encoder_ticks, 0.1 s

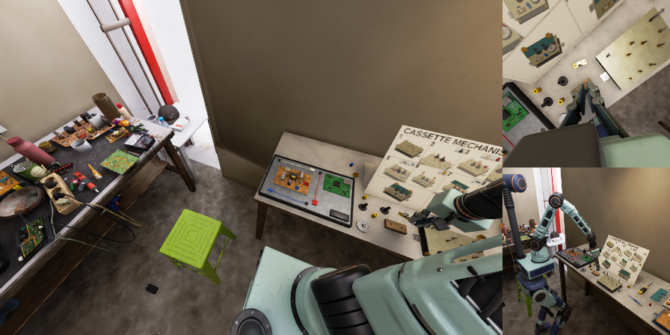R joints 53 24 12 121 -3 24 -14, 386 -300 888, 20 -9 -98, -43 -90 -1, 7. Torso joints 335. Base. Camera -11 162 1462, 56 22 -80, 37 -93 0
2650,2321,2186,3423,2018,2317,1885,7,335,0,0,2048

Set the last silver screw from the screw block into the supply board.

2663,2263,2200,3403,2037,2397,1872,0,335,0,0,2048
